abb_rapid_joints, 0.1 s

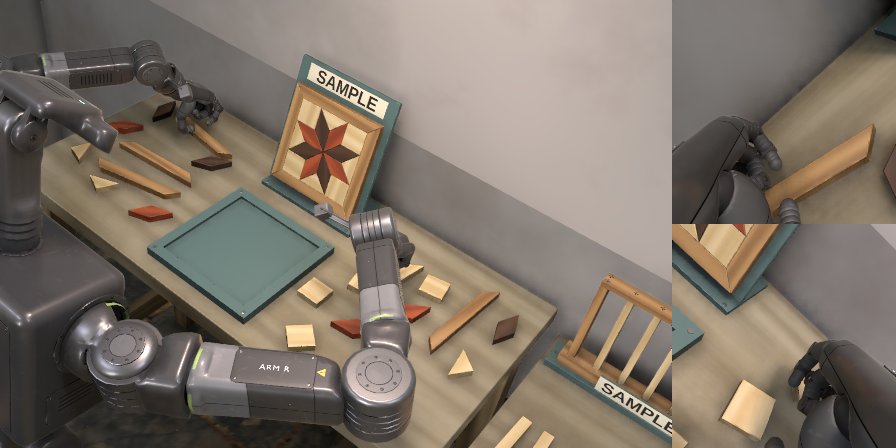R joints 111 61 -97 103 -105 59 -142, 577 -275 53, -1 4 -100, 99 17 0, 33, tips 15 14 109, 16 80 111, 6 44 74, -10 40 66, -21 39 59. L joints 105 48 -95 76 81 -53 24, 678 293 27, 0 -3 -100, -99 15 0, 17, tips 17 -25 106, 17 -70 108, 6 -43 74, -10 -41 66, -21 -39 60. Torso joints 166. Base. Camera -311 -770 1074, 62 41 -67, 63 -77 10
T_ROB_R: MoveAbsJ [110.8,61.3,-96.7,103.2,-104.8,59.1,-142.1], vmax, fine, tool0;
T_ROB_R: g_MoveTo 33.1;
T_ROB_R: Set_thumb [15.3,13.6,109.2];
T_ROB_R: Set_index [15.6,79.9,110.5];
T_ROB_R: Set_middle [6.0,43.6,74.1];
T_ROB_R: Set_ring [-9.7,40.2,66.3];
T_ROB_R: Set_little [-21.3,39.1,59.5];
T_ROB_L: MoveAbsJ [104.8,48.0,-95.1,75.8,80.8,-53.0,23.6], vmax, fine, tool0;
T_ROB_L: g_MoveTo 16.9;
T_ROB_L: Set_thumb [17.1,-24.6,106.1];
T_ROB_L: Set_index [17.0,-69.6,108.0];
T_ROB_L: Set_middle [6.1,-43.5,74.5];
T_ROB_L: Set_ring [-9.7,-40.5,66.1];
T_ROB_L: Set_little [-21.4,-39.1,59.5];
Set_torso [166.0];
Set_base [0.0,0.0,0.0];

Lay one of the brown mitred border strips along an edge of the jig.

T_ROB_R: g_MoveTo 33.4;
T_ROB_R: Set_thumb [15.3,13.9,108.7];
T_ROB_R: Set_index [15.6,80.1,110.6];
T_ROB_R: Set_middle [6.0,42.9,74.1];
T_ROB_R: Set_ring [-9.7,41.0,66.2];
T_ROB_R: Set_little [-21.0,38.4,59.5];
T_ROB_L: MoveAbsJ [104.3,48.7,-95.1,76.7,80.7,-52.6,23.4], vmax, fine, tool0;
T_ROB_L: g_MoveTo 17.1;
T_ROB_L: Set_thumb [17.1,-24.5,106.1];
T_ROB_L: Set_index [17.0,-69.7,108.0];
T_ROB_L: Set_middle [6.1,-43.6,74.1];
T_ROB_L: Set_ring [-9.7,-40.8,66.1];
T_ROB_L: Set_little [-21.0,-38.9,59.7];
Set_base [-0.1,0.0,0.0];
